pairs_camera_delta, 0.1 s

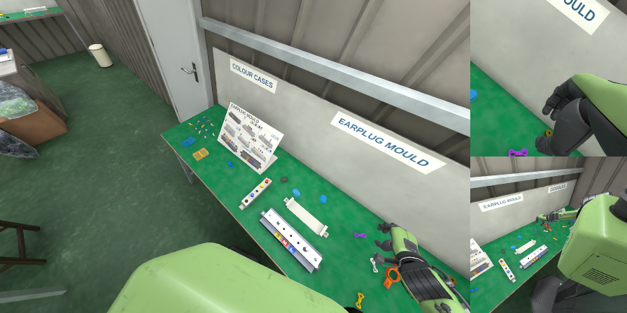R 539 296 581, 17 38 91, 57 -79 22, 34, tips 15 24 124, 23 73 125, 6 73 125, -10 40 66. Base. Camera 825, 0 -58 -81

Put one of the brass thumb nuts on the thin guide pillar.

position x=+2 y=-2 z=+0 rotation rx=-0.5 ry=+2.8 rz=+4.8 grip=+5 thumb thumb_x=+0 thumb_y=-5 thumb_z=+1 index index_x=+0 index_y=+2 index_z=+0 middle middle_x=+0 middle_y=+1 middle_z=+0 ring ring_x=+0 ring_y=+0 ring_z=+1 | base forward=+0 left=+0 turn_left=+0.0
